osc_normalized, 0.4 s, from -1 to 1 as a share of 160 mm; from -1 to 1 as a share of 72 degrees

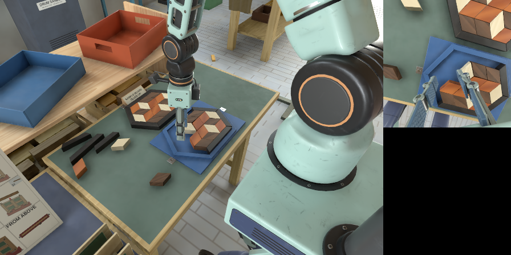R 389 -74 779, 1 1 -100, 52 -85 0, 49. Base. Camera 28 350 1343, 43 -56 -71, -79 -61 0

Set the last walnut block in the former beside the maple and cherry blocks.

[-0.167, 0.575, 0.002, 0.001, 0.003, 0.022, 0.28, 0.000, 0.000, 0.000]
